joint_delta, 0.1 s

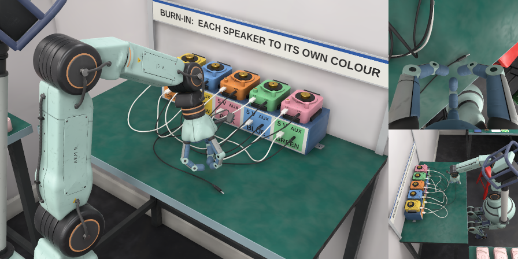R joints 7 -10 117 -22 62 161, 354 -126 48, -5 -35 -93, -91 -36 18, 19, tips 0 -17 132, 15 9 132, -15 9 133. Torso joints 11. Base. Camera -481 -704 828, 67 50 -54, 60 -80 1

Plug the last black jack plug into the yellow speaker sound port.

R503514521494469521501t500500500i500500500m500500500 B500500500
